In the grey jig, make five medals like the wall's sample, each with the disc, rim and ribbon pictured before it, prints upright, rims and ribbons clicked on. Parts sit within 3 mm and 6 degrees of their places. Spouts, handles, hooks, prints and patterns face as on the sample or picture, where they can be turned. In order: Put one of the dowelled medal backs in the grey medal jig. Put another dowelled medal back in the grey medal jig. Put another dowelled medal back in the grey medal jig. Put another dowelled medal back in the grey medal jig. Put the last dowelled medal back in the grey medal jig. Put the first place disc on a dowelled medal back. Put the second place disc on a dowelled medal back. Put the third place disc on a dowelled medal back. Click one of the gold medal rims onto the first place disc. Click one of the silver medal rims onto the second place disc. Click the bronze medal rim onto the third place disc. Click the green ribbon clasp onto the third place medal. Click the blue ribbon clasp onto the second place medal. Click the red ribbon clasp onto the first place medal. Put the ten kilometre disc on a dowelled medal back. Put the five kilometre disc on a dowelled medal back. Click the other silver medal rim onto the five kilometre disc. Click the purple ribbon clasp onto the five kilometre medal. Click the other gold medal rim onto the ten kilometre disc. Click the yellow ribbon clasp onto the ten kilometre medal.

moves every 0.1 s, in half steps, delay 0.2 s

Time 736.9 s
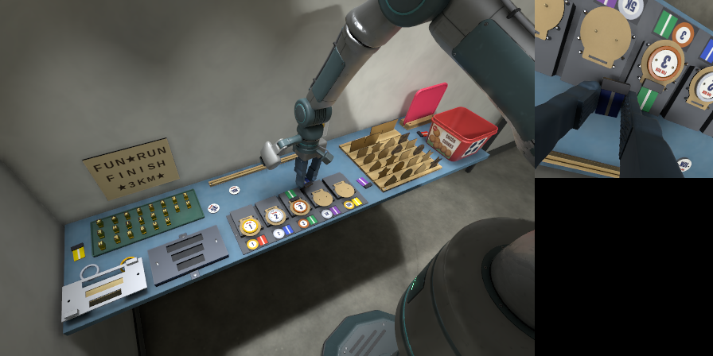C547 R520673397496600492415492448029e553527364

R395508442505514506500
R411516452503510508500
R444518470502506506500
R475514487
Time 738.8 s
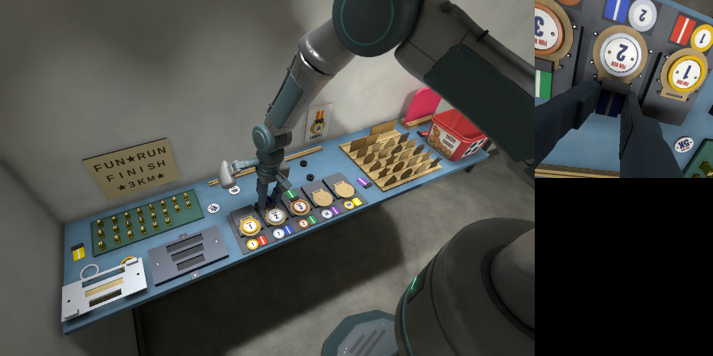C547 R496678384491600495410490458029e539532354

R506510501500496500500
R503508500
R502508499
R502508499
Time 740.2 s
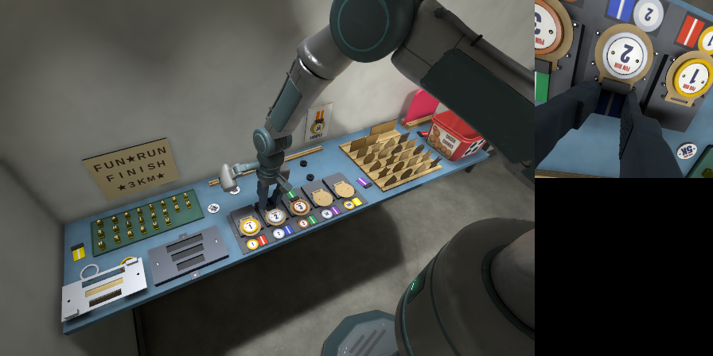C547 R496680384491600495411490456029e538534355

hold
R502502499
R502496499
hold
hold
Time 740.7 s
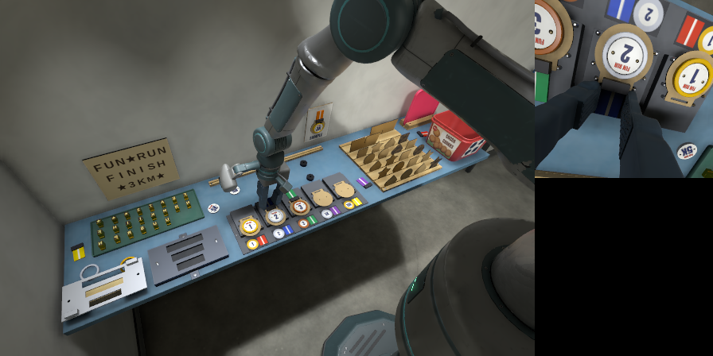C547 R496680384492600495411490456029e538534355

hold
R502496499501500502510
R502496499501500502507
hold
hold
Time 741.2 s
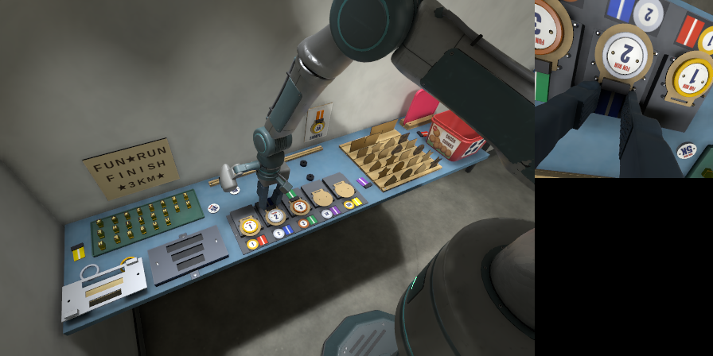C547 R496680384491600495411490456029e538534355

hold
hold
hold
hold
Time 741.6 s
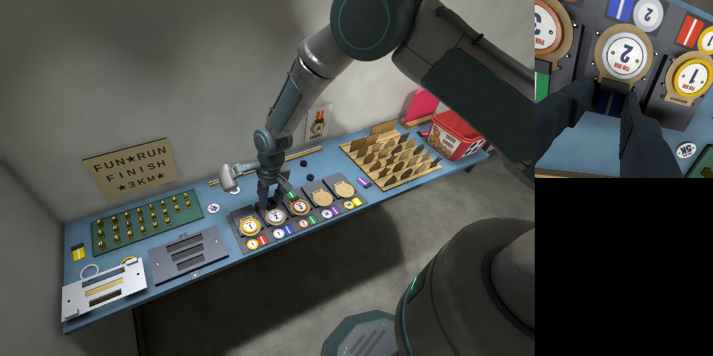C547 R496680384491599496411490456036e538534355

R500488500
R503480498
R521478494
R540486492
R535496496
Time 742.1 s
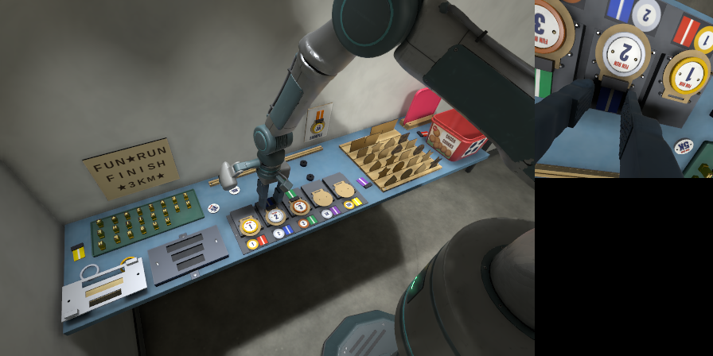C547 R498678384491599496411490456036e539531354

R517506499
R504510499
R502510499
R502508499
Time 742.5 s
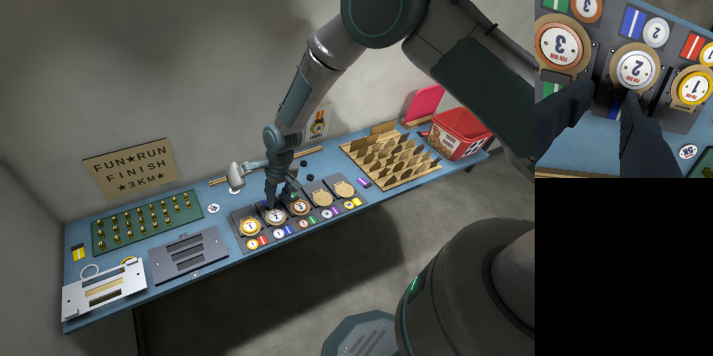C547 R502678384491599496411490456036e541530355

R502508499
R502502499
R502494499
R502492499
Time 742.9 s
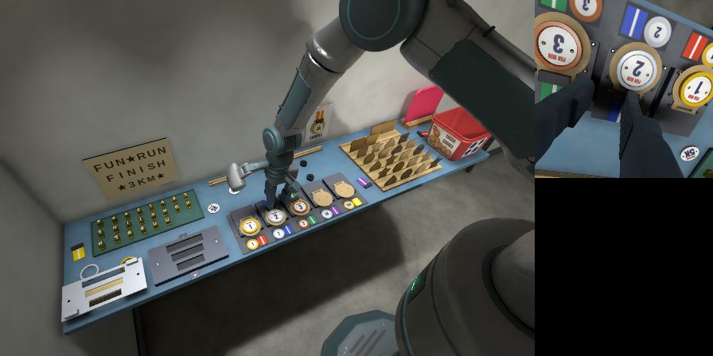C547 R502679384491599496411490456036e541531356

hold
hold
hold
R502494499
R502490499
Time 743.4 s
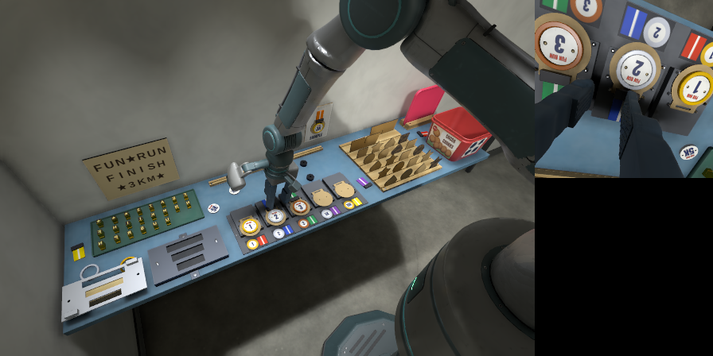C547 R502678383491599496411490456036e541530356

R502484499
R502480499
hold
hold
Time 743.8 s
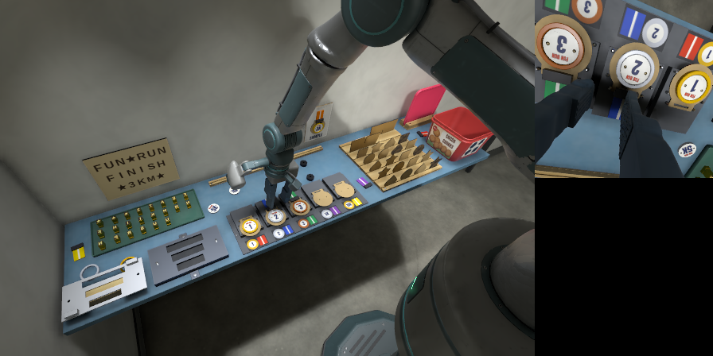C547 R502676383491599496411490456036e541529355

hold
hold
hold
R520480507499500498478
R547462515496502495500
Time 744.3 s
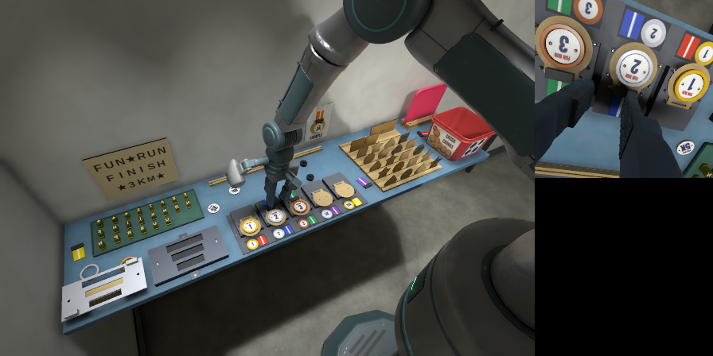C547 R502675383491599496411490456036e542528355

R586440530495504494500
R616430540494504492500
R634436546494504489500
R635452545494506489500
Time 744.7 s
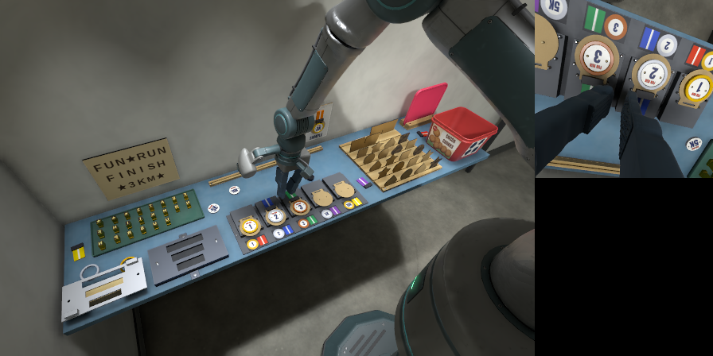C547 R513667388494600494410492457014e547522356

R629472547493504490500
R625480548494504492500
R619488550496502491500
R612488550497502492500
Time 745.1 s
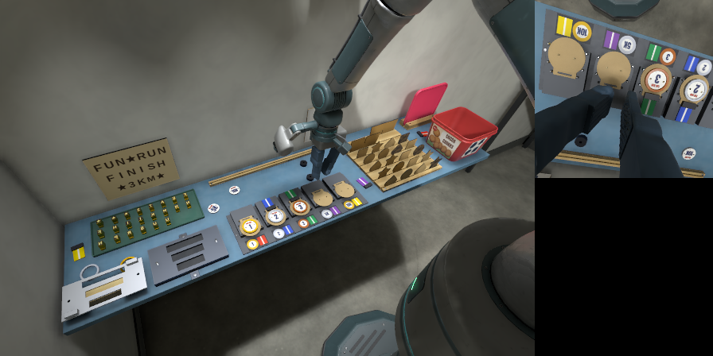C547 R540659398499599489408495460014e564513362

R608490556498502494500
R606492560501502494500
R603494562501500494500
R599494567502500493500
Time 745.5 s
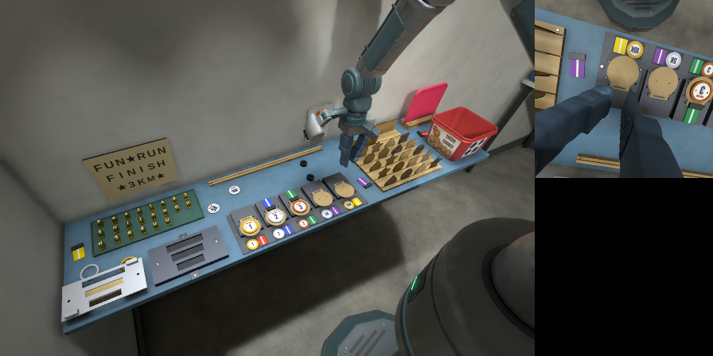C547 R562657409503599487407497462014e577513368

R600494575505500494500
R601494579505498494500
R602494583508498494500
R602494588508498494500
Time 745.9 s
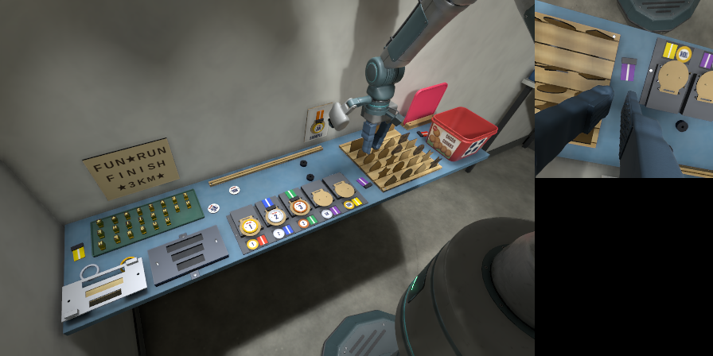C547 R582656423506599488407501462014e589515374

R605492594510498493500
R607494597511498491500
R609492600514498489500
R611488602514496489500
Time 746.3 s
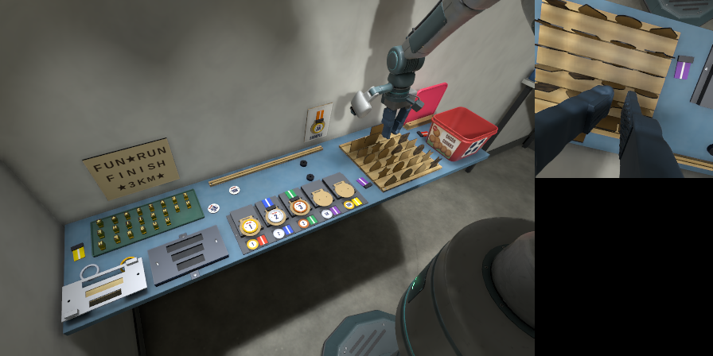C547 R603655442510599493408506461014e601522379

R615486604516496488500
R615484601516496488500
R606484593516498488500
R592484581516498488500
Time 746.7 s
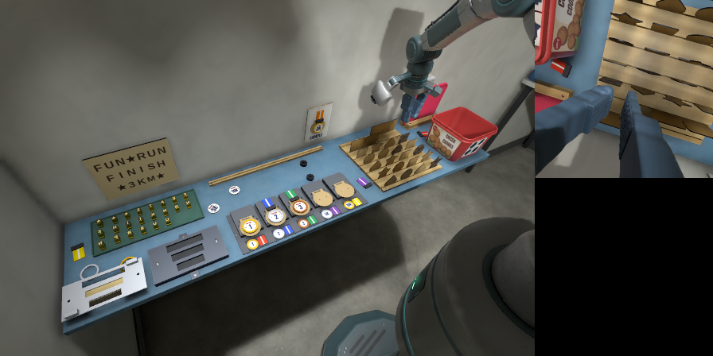C547 R626653463517599502410516460014e611531384

R561490554513498490500
R532494528508498494500
R510498510
hold
